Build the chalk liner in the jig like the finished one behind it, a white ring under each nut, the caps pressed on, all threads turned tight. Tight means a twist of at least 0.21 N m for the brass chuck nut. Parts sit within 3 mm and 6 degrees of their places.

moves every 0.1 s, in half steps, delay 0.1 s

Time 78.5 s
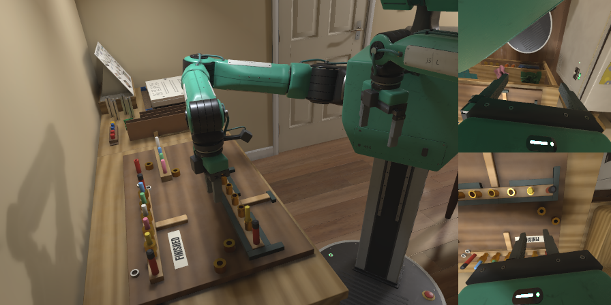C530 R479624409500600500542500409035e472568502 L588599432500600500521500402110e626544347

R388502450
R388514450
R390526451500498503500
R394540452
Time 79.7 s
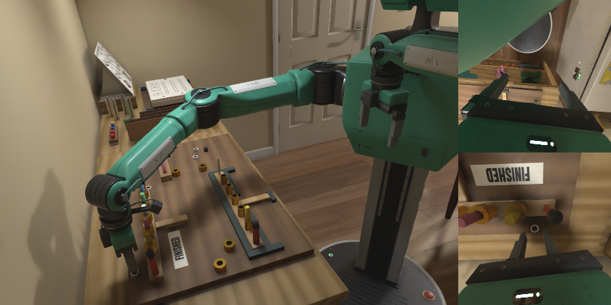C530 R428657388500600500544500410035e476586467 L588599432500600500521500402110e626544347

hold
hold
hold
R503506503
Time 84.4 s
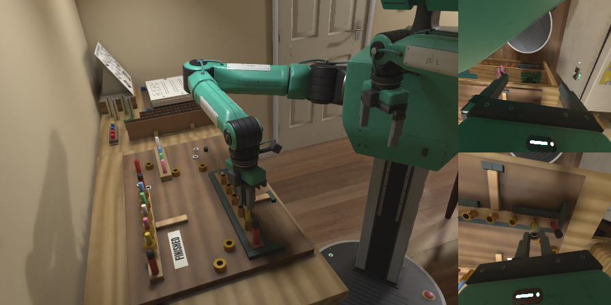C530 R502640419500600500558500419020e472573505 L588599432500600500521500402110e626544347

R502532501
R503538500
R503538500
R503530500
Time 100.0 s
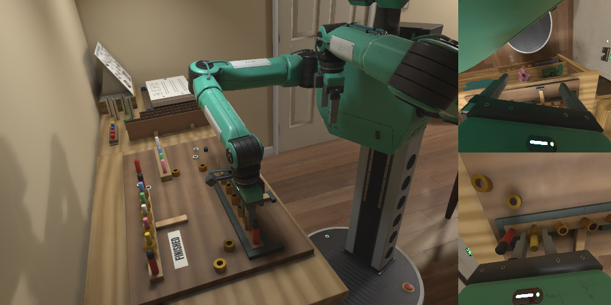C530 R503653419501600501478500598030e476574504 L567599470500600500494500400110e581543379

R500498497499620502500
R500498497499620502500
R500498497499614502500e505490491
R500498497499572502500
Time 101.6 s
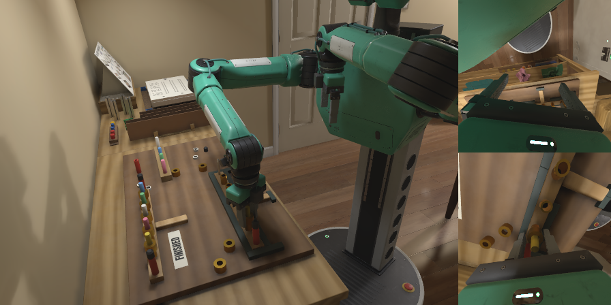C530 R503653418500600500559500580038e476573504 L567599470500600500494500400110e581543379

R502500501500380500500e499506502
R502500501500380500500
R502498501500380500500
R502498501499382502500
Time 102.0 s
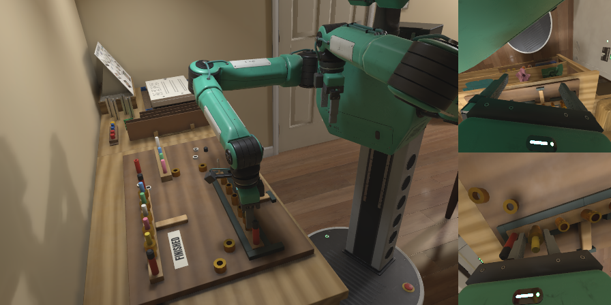C530 R503654418500600500474500596038e476574504 L567599470500600500494500400110e581543379

R502498501499382502500
R502498501502380501500
R502498501502380501500e502502494
R503498500500380500500
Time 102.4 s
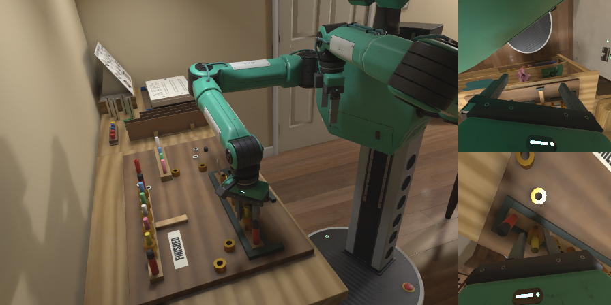C530 R502653418500600500408500540038e475576505 L567599470500600500494500400110e581543379

R502498501500380500500
R502498501502380501500
R502498501502380501500
R503498500500380500500e500502500
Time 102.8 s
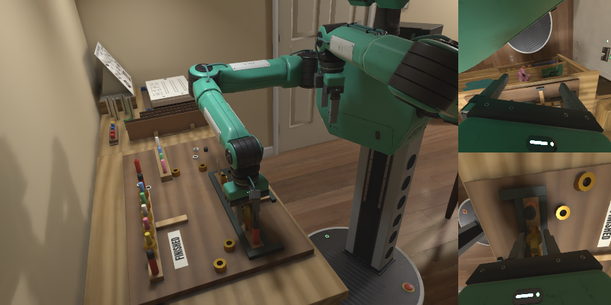C530 R502653418500600500412500453038e475577505 L567599470500600500494500400110e581543379

R502498501500380500500
R502498501500386500500
R502498501500410500500
R502498501500438500482
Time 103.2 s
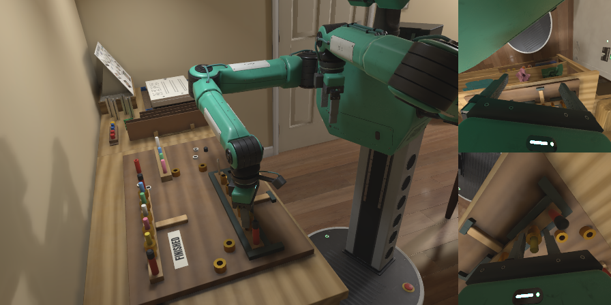C530 R502653418500600500480500402038e475578505 L567599470500600500494500400110e581544379

R502498501502468501500
hold
hold
R503498500500508500500
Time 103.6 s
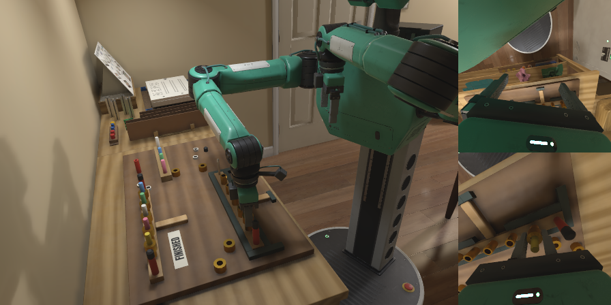C530 R502653419500600500510500400030e475578505 L567599470500600500494500400110e581544379

R503498500500550500500
R503500500500596500500e502496494
R504500498498616499500
R503500497498620499500
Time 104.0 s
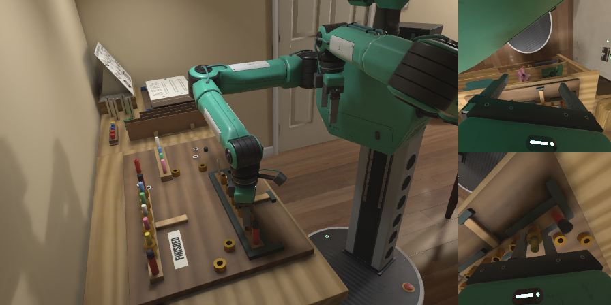C530 R502653419500600500474500404030e475578505 L567599470500600500494500400110e581543379

R503500497498620499500
R503500497497622500500e501494498
R503500497497622500500
R503500497497620500500
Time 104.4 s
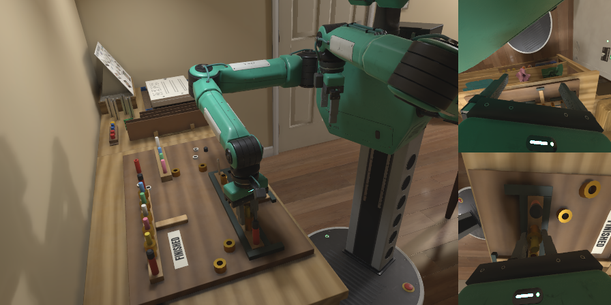C530 R502653419500600501408500460030e475577505 L567599470500600500494500400110e581543379

R501500496497620500500
R501500496497620500500
R501500496497622500500e501492498
R500500497499622502500
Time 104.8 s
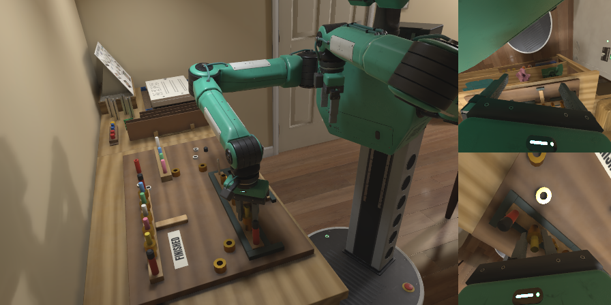C530 R503653419501600501412500547030e475576505 L567599470500600500494500400110e581544379

R500500497499620502500
R500500497499620502500
R500500497499620502500
R500500497499622502500
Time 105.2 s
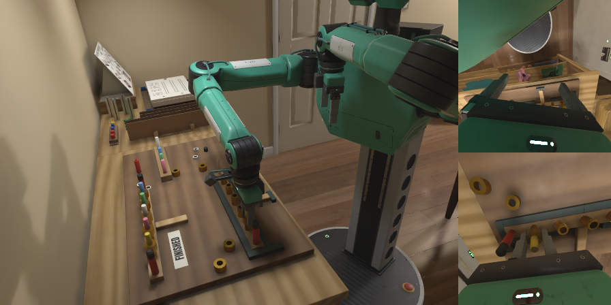C530 R503654419501600501482499598030e476575504 L568599470500600500494500400110e581543379

R500500497499622502500e503488497
R498500499499616502500
R498500499499592502500
R500500500499564502500
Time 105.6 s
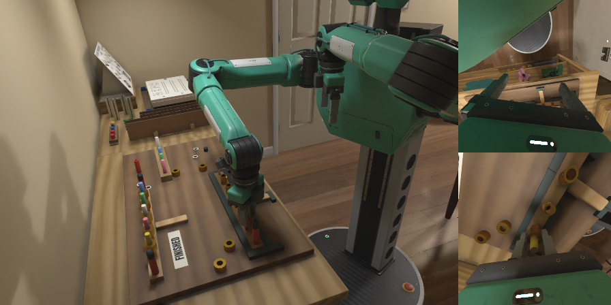C530 R503654419501600500565499576030e476573504 L567599470500600500494500400110e581543379

R500500500500534503500
hold
hold
R500500500499500502510
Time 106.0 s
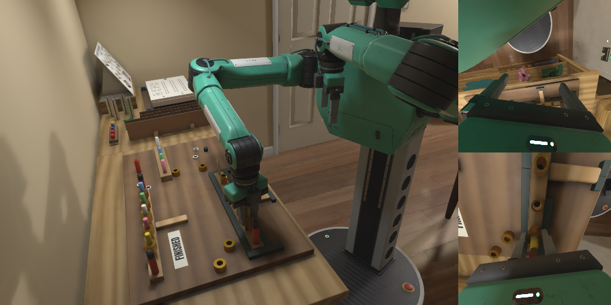C530 R503654419501600500584499554030e476572504 L567599470500600500494500400110e581543379

R500500500499500502508
hold
hold
R503496500500492503500
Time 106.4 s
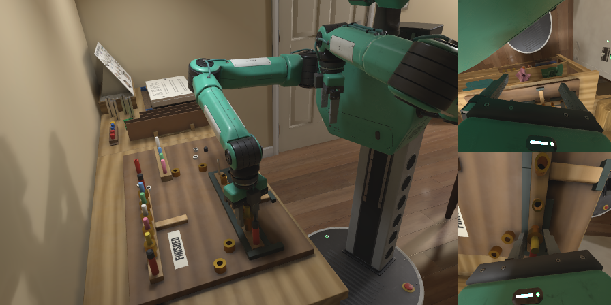C530 R502654418501600500584500554038e476573504 L567599470500600500494500400110e581543379

R503496500502450501500
R502498501500406500500
R502500501500386500500
R502498501500380500500
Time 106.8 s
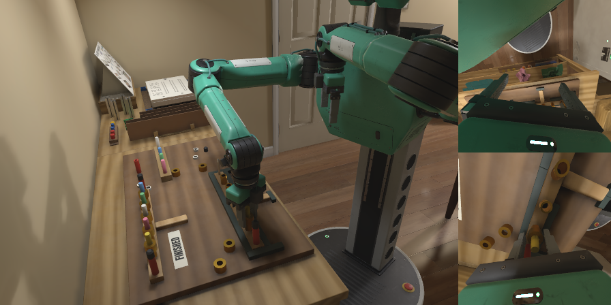C530 R502654418500600500560500580038e476573504 L568599470500600500494500400110e581543379

R502498501502380501500e500502500
R502498501502380501500
R503498500500380500500
R502498501500380500500
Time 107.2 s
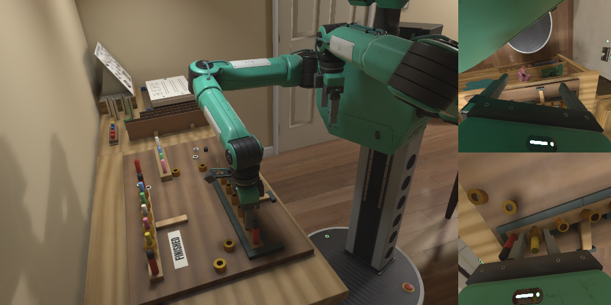C530 R502654418500600501475499597038e476574504 L567599470500600500494500400110e581543379

R502498501499380502500
R502498501500380500500e500502500
R502498501502380501500
R503498500500382500500
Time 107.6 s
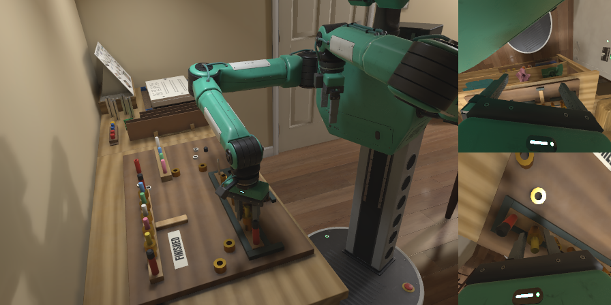C530 R502654418500600500408500540038e475576505 L567599470500600500494500400110e581543379

R504500501500382500500
R502500501502380501500
R502498501502380501500
R503496500500380500500e500500500
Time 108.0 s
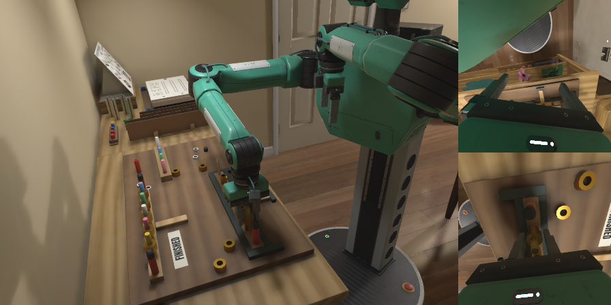C530 R502654419500600500411500454038e475577505 L567599470500600500494500400110e581544379

R502498501500380500500
R502498501500380500500
R502498501500380500500
R501498498502384501500
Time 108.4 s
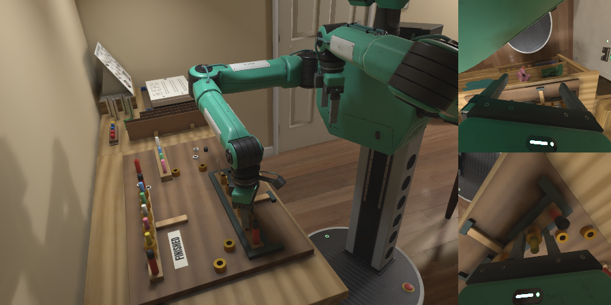C530 R503654419500600500481500402038e475578505 L567599470500600500494500400110e581543379

R503500500502402501500
R503498500500424500482
R502498501500458500500e500500500
R503498500500486500500
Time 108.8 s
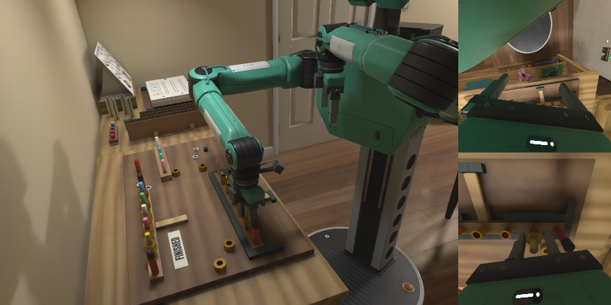C530 R502654419500600500552500414030e475579506 L567599470500600500494500400110e581543379

hold
R503498500500508500500
R503498500500550500500
R503498500500596500500
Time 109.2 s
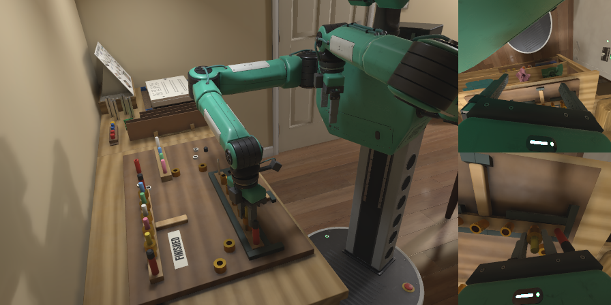C530 R502654419500600500555500417030e475579505 L567599470500600500494500400110e581543379

R503498500500616500500e501494498
R503498500500620500500
R504498498500620500500
R504498498497620500500
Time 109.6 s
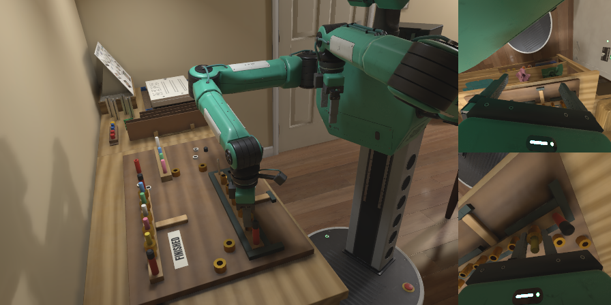C530 R502654419500600500480500402030e475578505 L567599470500600500494500400110e581544379

R503498497497620500500
R503498497497620500500e502496494
R503498497497620500500
R503498497497622500500
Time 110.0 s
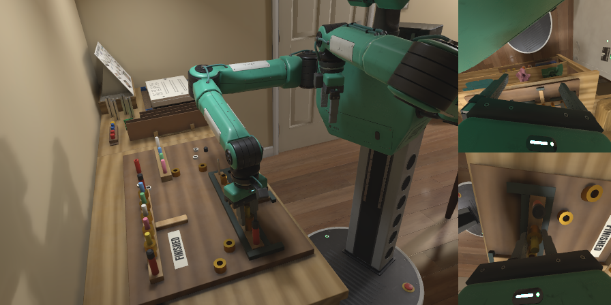C530 R502654419500600501411501454030e475577505 L567599470500600500494500400110e581544379

R501498496497622500500
R501498496499620502500e501492498
R501498496499620502500
R501498496499620502500
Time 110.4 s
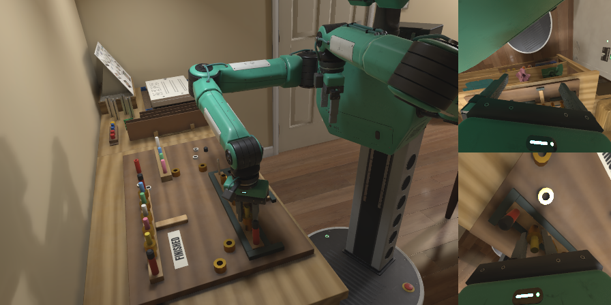C530 R503654419501600501409500541030e475576505 L567599470500600500494500400110e581543379

R500498497499620502500
R500498497499620502500e501494498
R500498497499620502500
R500498497499622502500
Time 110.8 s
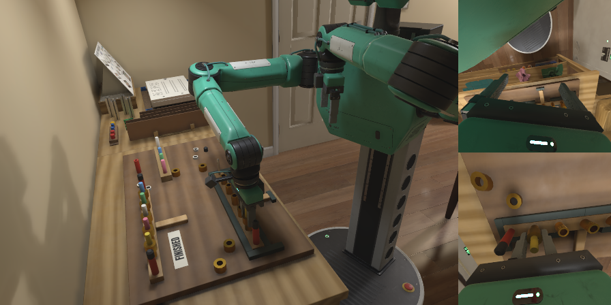C530 R503654419501600501475500597030e476575505 L567599470500600500494500400110e581543379

R498498499499622502500e503488497
R498498499499616502500
R498498499499600502500
R500498500500578503500
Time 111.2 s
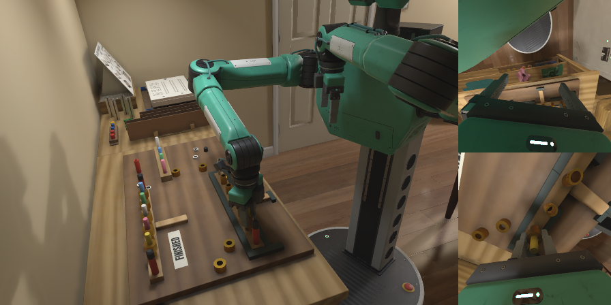C530 R503654419501600500560499580030e476573504 L568599470500600500494500400110e581543379

R500498500500544503500
hold
hold
hold
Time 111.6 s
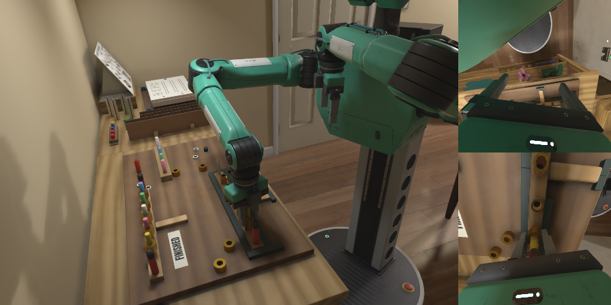C530 R503654418501600500585499553030e476573504 L567599470500600500494500400110e581543379

R500498500499500502510
R500498500499500502508
hold
hold
